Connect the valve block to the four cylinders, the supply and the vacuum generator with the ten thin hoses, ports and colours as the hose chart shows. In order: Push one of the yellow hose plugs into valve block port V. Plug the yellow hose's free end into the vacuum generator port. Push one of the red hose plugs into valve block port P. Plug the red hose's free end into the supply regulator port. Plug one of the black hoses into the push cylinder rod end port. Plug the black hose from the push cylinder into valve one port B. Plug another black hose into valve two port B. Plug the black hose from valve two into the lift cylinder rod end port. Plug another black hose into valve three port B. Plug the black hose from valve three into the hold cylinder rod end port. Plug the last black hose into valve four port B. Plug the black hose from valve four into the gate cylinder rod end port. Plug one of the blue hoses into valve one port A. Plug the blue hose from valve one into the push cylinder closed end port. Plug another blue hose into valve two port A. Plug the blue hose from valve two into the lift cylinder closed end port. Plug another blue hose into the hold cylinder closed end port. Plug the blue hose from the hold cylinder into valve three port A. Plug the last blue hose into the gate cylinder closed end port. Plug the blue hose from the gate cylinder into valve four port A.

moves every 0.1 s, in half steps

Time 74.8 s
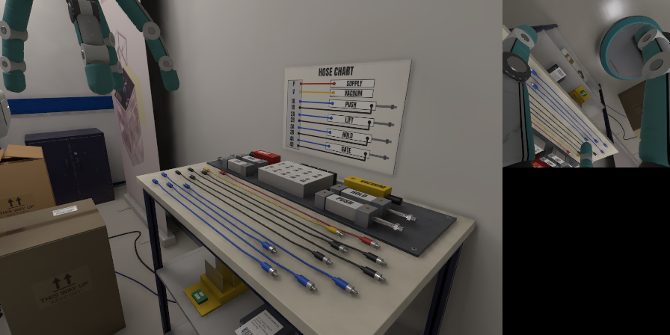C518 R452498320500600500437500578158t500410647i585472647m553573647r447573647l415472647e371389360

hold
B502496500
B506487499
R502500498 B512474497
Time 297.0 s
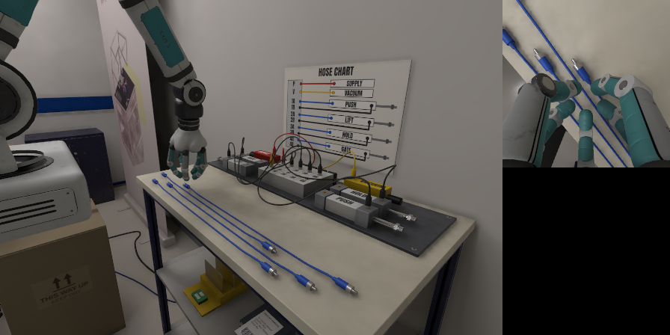C518 R449566443487598516560520423028t500478647i521493647m513518647r487517646l479493646e421425379

R498498498
hold
R500500500
R495508509
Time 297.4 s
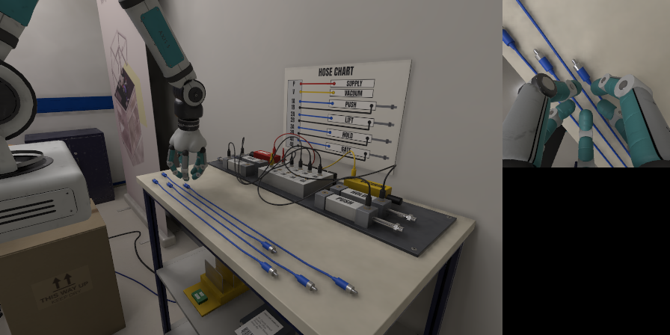C518 R448566443487598516560520423028t500478647i521493647m513518647r487517646l479493646e421425380

R489516519
R489524521
R492530515
R495528507
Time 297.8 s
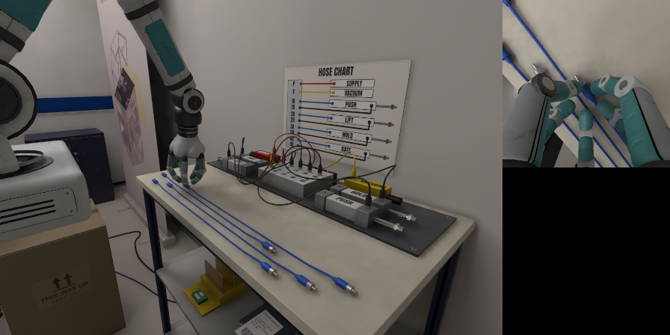C518 R446571447487598515560520423028t500478647i521493647m513518647r487517646l479493646e422428385

R498524502502500498500
R498518498
R501510496
R501504496
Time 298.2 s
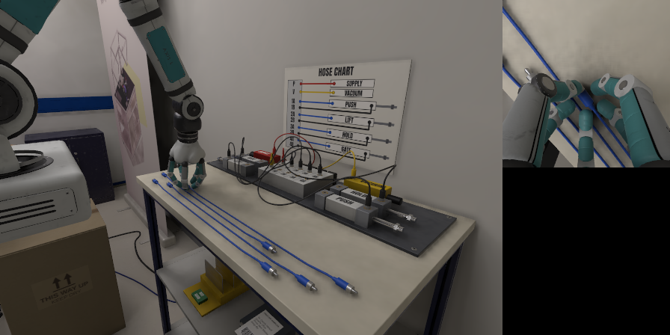C518 R446576448488598516561520423028t500478647i521493647m513518647r487517646l479493646e424430388

hold
R496502499
R496502501t500501500
R493502503
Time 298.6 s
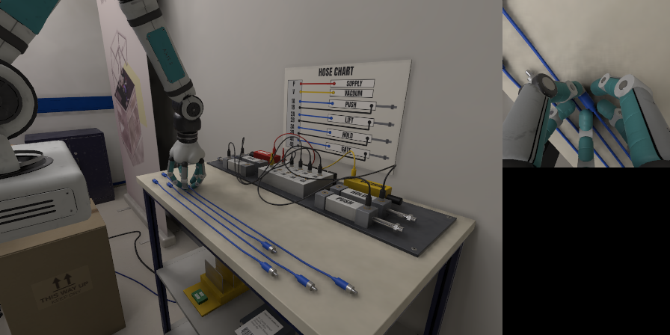C518 R446576449488598517560520423027t500479646i521493647m513518647r487517646l479493646e424430388

R493500503t500499500i498501500m499498499r501500500l501500500
R496500501t500498501i495502500m497495500r503497500l504501500
R496500499
Ri495502500m497496500r503496500l504501500
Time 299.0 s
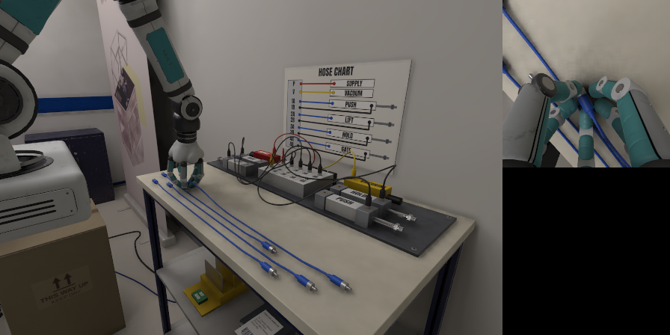C518 R445576450488598516561520423023t500478646i518494647m511515647r489515646l482494647e423431389

R498500500i495502500m497495500r503496500l505502500
Ri495502500m497495500r503496500
R498498500i494502500m500499500r500501500l505502500
Ri494502500m500501499l505502500
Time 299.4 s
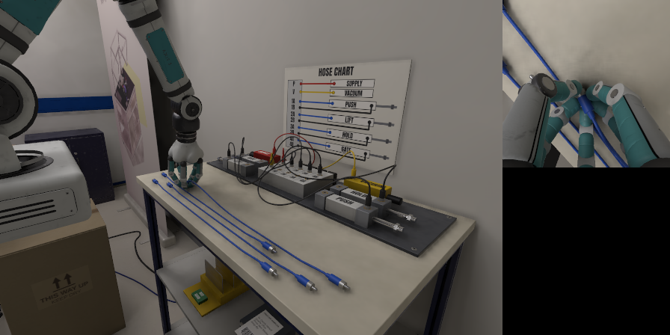C518 R445576450488598516560520423019t500478647i513496647m508511648r491513647l486496647e423431389

R498496498t500501500i498500499m498497499r501498499l502500499
R498492498t500504498i494501496m494492496r505493497l506501496
R500486498t500506497i491502494m493491495r506491495l508502494
R501480496r505493496
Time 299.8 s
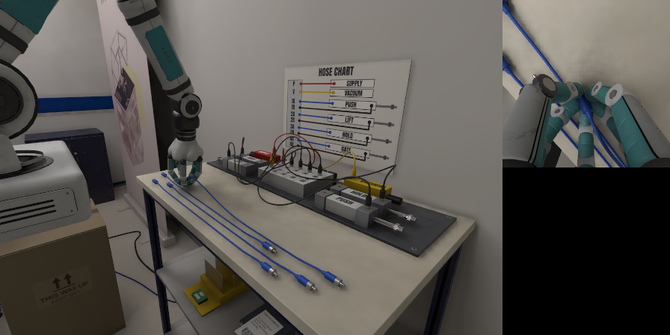C518 R445574450488598516561520423012t500481645i511496647m507509646r492510645l486496646e423430388

R501476496t500503499i493503495l508503495
R500484498l508502496
hold
hold
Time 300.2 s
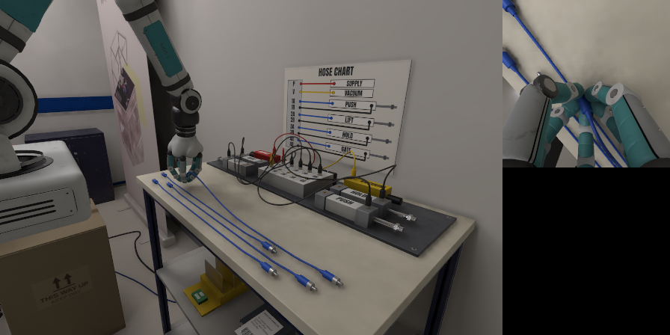C518 R445572450488598516560520423012t500481645i511496646m506509646r493510645l486496646e422429386

hold
R499496496r503496498l509502496
R503484492t500508496i484506490m491488491r508489492l517505490
R508472485t500516490i474509480m485479481r515481483l527508480
R515454478500498500500t500520487i468511473m482474474r518476476l533510473
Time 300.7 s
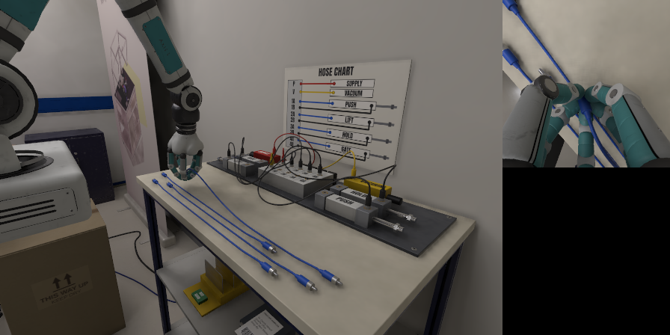C518 R445570449488598516560520423009t500483645i511496646m506508645r493509645l487496646e421427384

R524438473496496497500i468511473r517477478
R538424471493490495500m483476476l532510473
R552418473491484493500i469511474
R571426482489480490500
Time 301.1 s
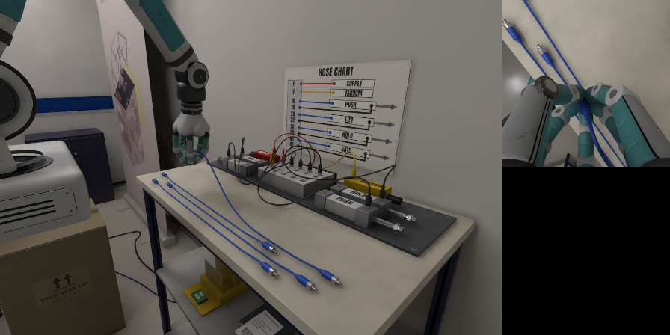C518 R454553443490599512567515427007t500484644i510496646m505506644r494507644l488496646e417422374

R586438492486478488500
R596454504486476484500
R601464512486474482500
R603470515486472482500
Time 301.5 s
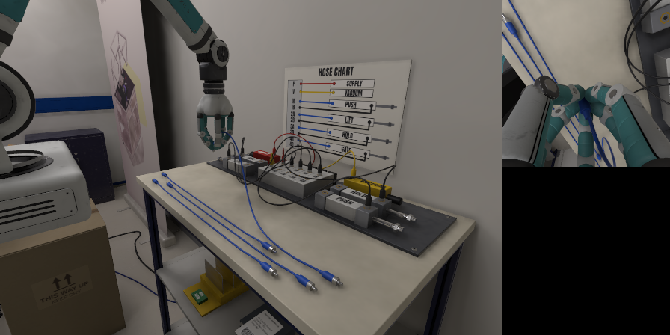C518 R474543443500600501580501440007t500484644i510496646m505506644r494507644l488496646e422424376

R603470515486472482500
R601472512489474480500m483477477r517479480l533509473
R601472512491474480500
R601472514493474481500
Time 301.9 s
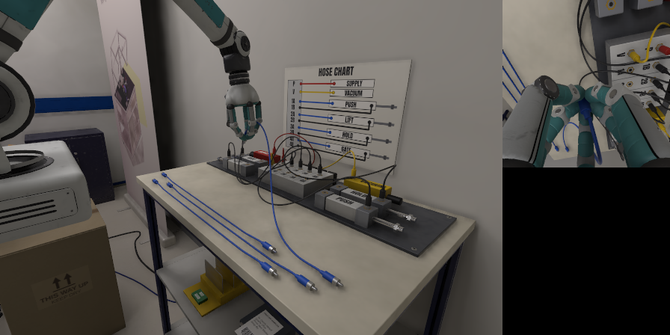C518 R498536447514599494589485458007t500484644i510496646m505506644r494507644l488496646e429429381

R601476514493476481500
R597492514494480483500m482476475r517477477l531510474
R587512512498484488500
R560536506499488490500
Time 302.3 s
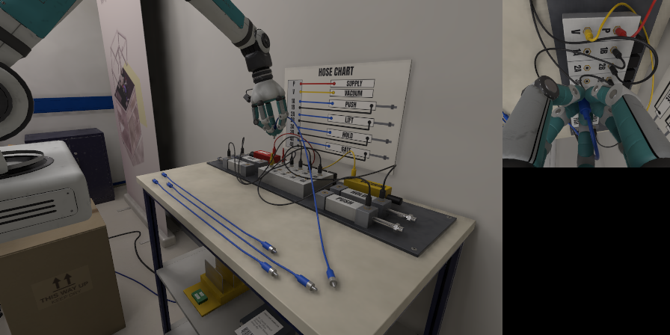C518 R517534450525596492592474472006t500484644i510496646m505506644r494507644l488496646e437436387

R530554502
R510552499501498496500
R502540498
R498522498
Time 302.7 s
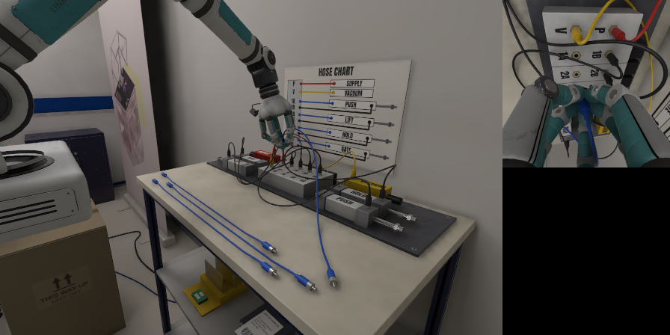C518 R524545451529595493592470476006t500484644i510496646m505506644r494507644l488496646e441440390

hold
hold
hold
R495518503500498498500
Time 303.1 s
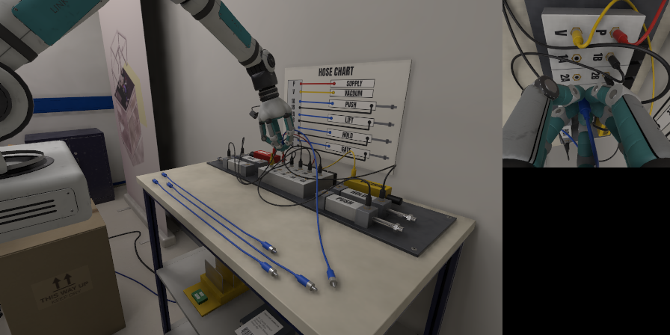C518 R524547451529595493592470476006t500484644i510496646m505506644r494507644l488497646e441441390

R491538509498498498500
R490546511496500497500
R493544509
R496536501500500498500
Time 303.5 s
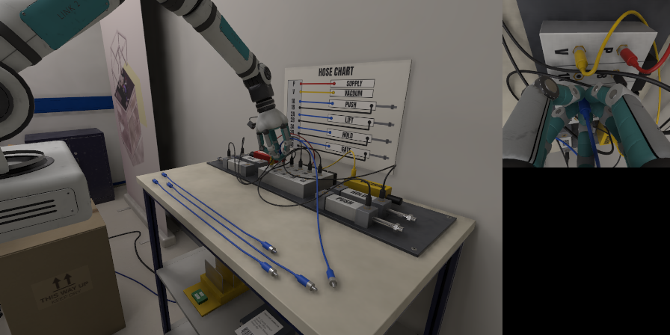C518 R522556453531595491592468477006t500484644i510496646m505506644r494507644l488497646e443445394

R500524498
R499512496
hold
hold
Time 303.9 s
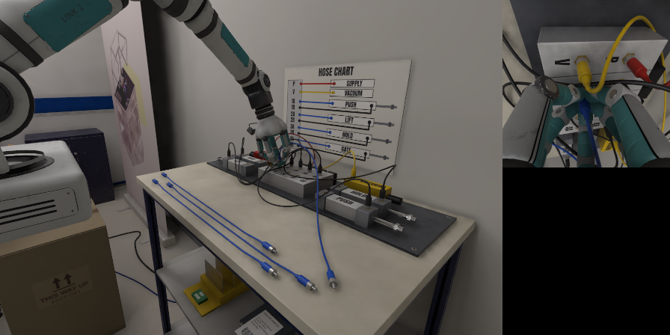C518 R522560453531595492592468477006t500484644i510496646m505506644r494507644l488497646e444446395

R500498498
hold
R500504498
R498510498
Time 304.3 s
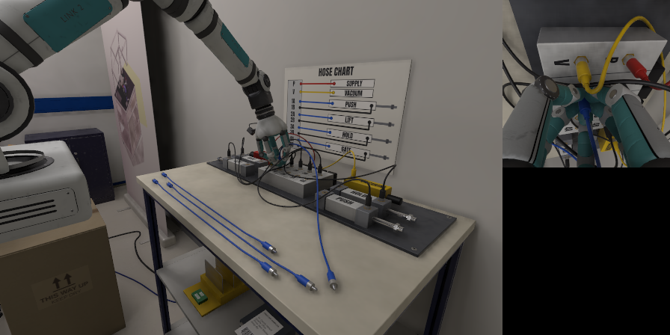C518 R522560454531595492592468477006t500484644i510496646m505506644r494507644l488497646e444446395

R499512496
R499514496
R499518496
R499522496
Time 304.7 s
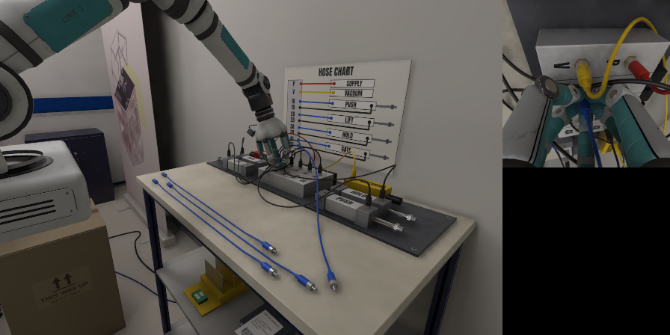C518 R522562454532594492592467477006t500485643i510496645m505506644r494507644l488497645e444447396

R499522496
R499524496
R499524496
R499524496
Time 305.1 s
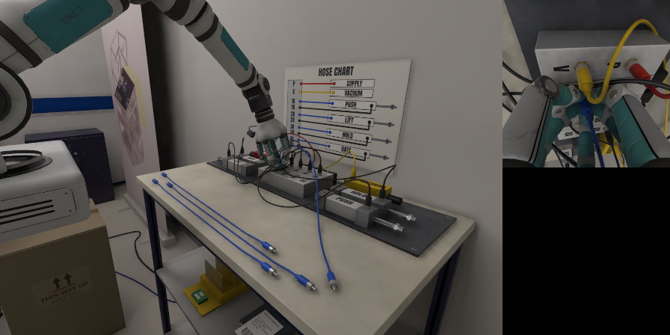C518 R522562454532594492591467477006t500485643i510497645m505506644r495507643l488498645e444448396

hold
hold
R499526494
R499530494
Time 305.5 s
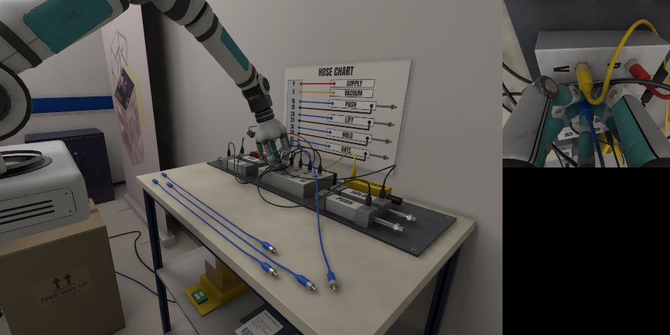C518 R522563454532594492591467477006t500485643i510497645m505506644r495508643l488498645e444448396

R499532494
R501532494
R501534494
hold
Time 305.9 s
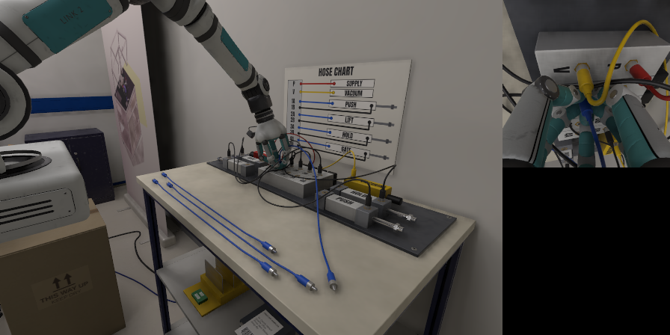C518 R522563454532594492591467477006t500486643i510497645m505507645r495508644l488499644e445448396

R501534494
hold
R501534494
Rl531506477
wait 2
R501522494
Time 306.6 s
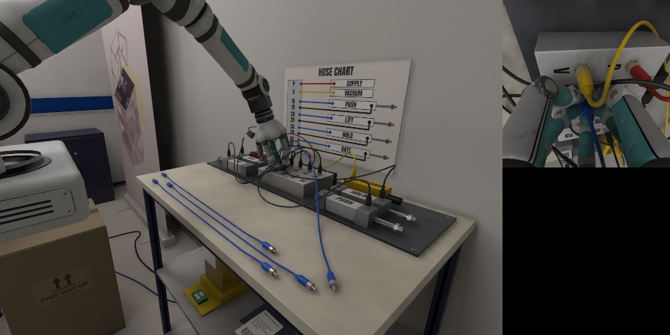C518 R522563454532594492591467477006t500486642i510497645m505507645r495508644l488500644e445448396

R501512494
R501504494
R501498494
R501496494
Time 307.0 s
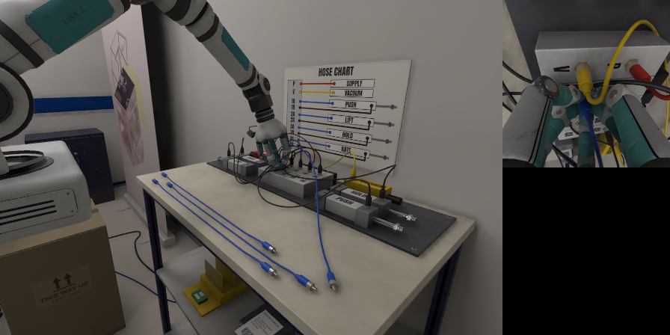C518 R522563454531595492592468477006t500485643i510497645m505506644r495508644l488498645e444448396

R501494494
hold
hold
hold
R499478496
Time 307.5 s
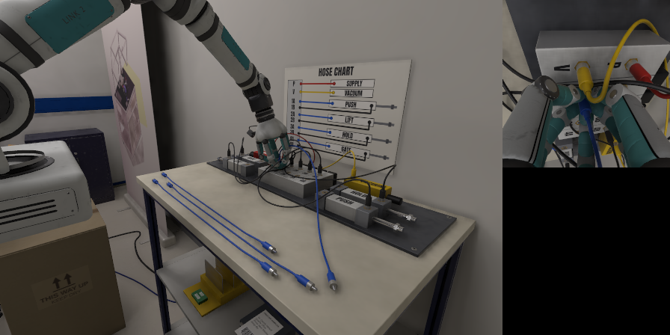C518 R522562454531595492592468477006t500485643i510497645m505506644r495507644l488498645e444447396

R501460496
R501442492500500502500
R504440488501500504500
R508448487
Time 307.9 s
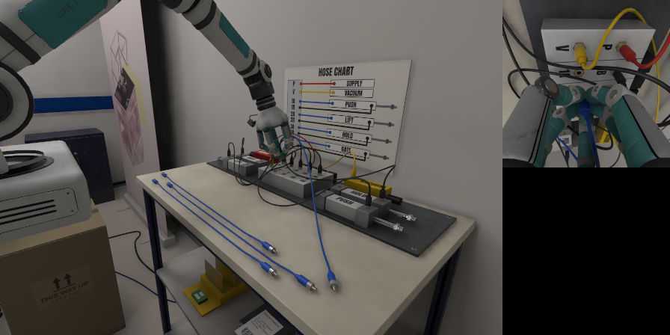C518 R522553453530595492592469477006t500485643i510497645m505506644r494507644l488498645e442443392

R508460485
R506478489
hold
hold
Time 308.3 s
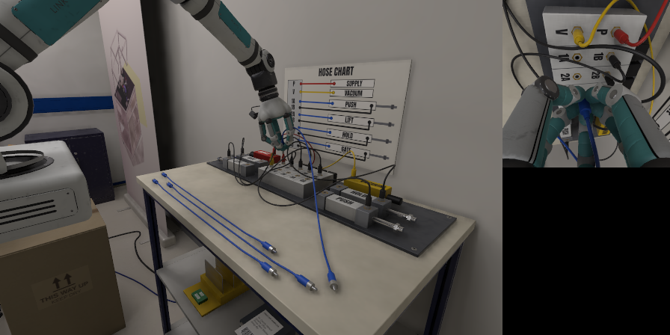C518 R524547451530595492592469477006t500485643i510497645m505506644r494507644l488498645e441441390

R500498498
R498498498
R495512507
R489532519498500498500
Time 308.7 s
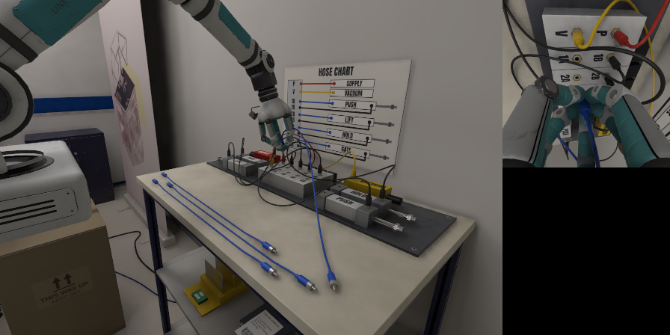C518 R523548452530595492592469476006t500485643i510497645m505506644r494507644l488498645e442441391

R489546523499500496500
R489548519501500496500
R493540509501500496500
R496530501
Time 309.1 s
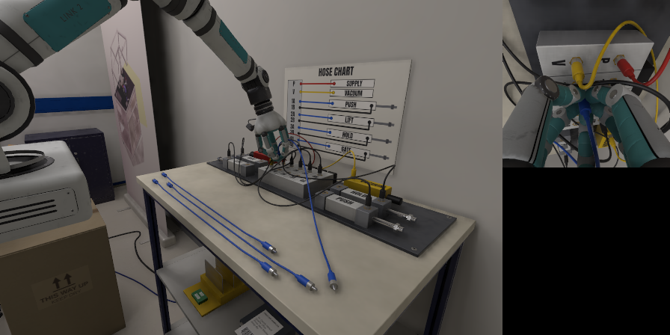C518 R521558456532594491591467477006t500485643i510497645m505506644r494507644l488498645e443446396

R499516494
R502506488
R504502484
R505498482
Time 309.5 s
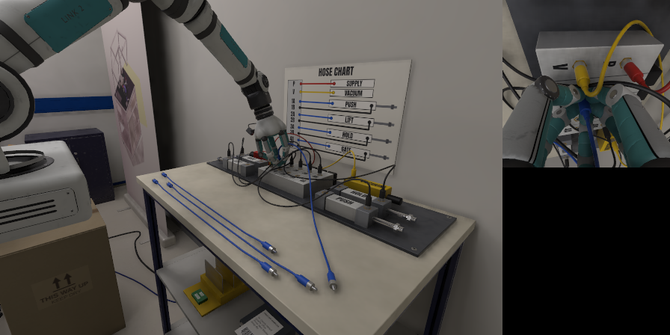C518 R522560454532594491591466477006t500485643i510497645m505506644r494507644l488498645e443446396

R505496482
R505498482
R507498483
R506498485
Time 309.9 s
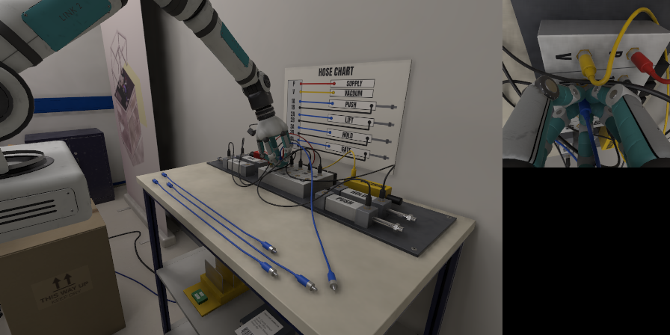C518 R523560451533594491591466477006t500485643i510497645m505506644r494507644l488498645e444445394

R501498494
R495498505
R492498513
R494498513
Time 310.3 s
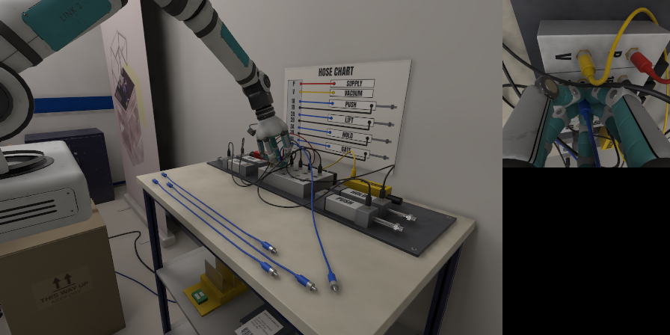C518 R522560452533594491591466477006t500485643i510497645m505506644r494507644l488498645e443446395

R497496508
hold
hold
R498498498
R498504498
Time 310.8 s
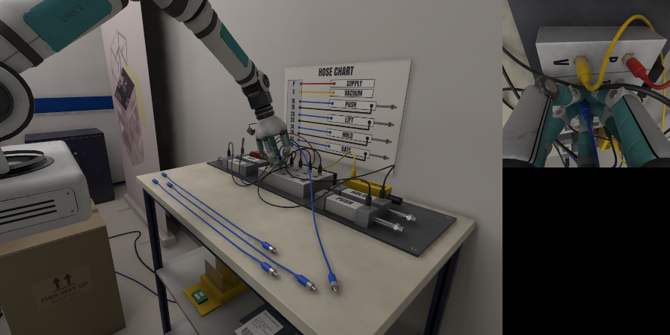C518 R522560453532594491591466477006t500485643i510497645m505506644r494507644l488498645e443446395

R500508498
R500512498
R499512496
R501518496
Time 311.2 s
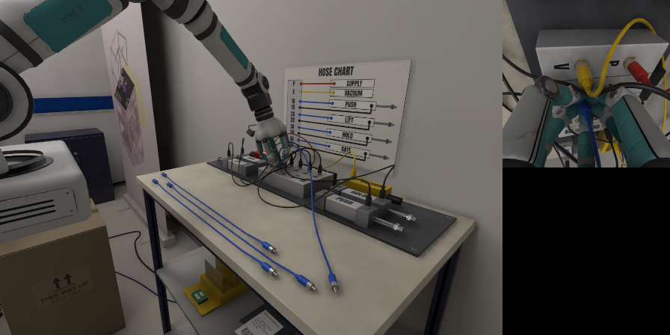C518 R522562454533594492591466477006t500485643i510497645m505507644r494508644l488498645e444447396

R501520496
R501522496
R501522496
R501524494
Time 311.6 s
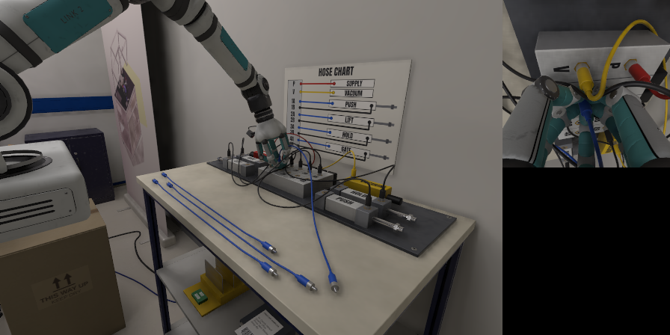C518 R522562454533594492591466477006t500485643i510497645m505507644r495508644l488499645e444448396

R501526494
hold
hold
R501518496
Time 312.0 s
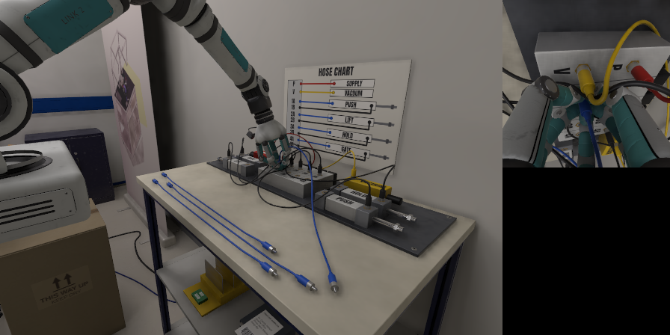C518 R522563454533594492591466477006t500486643i510497645m505507644r494508644l488499645e444448396

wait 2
R501512496
R501504496
R501498496
R501494496
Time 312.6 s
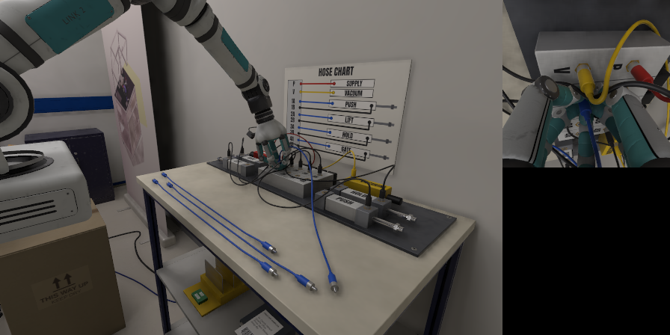C518 R522563454532594491591467477006t500485643i510497645m505507644r494508644l488498645e444448396

R501492496
R501490496
hold
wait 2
R500498498
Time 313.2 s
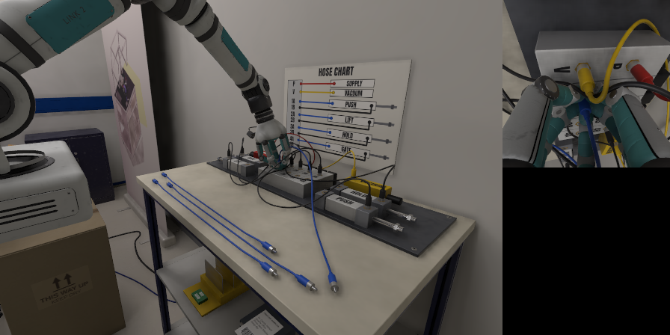C518 R522563454532594491591467477006t500485643i510497645m505506644r494507644l488498645e444447396

R500506498500500498500
R501512496
R501516496
R501516496
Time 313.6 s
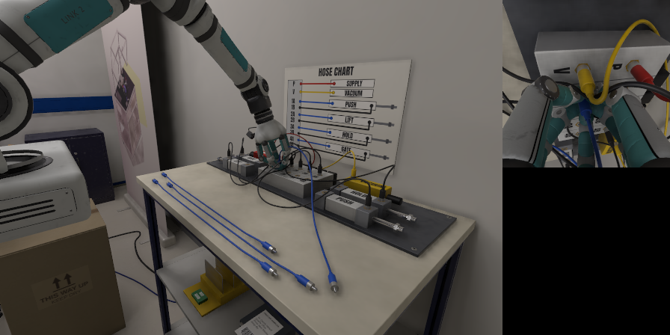C518 R522563454533594492591466476006t500485643i510497645m505507644r494508644l488498645e444448396

R501516496
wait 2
R501510496
R501506496i470510475m482476476r517477478l531507475
R501502496t500512493i478507483m488483484r512484485l523504483
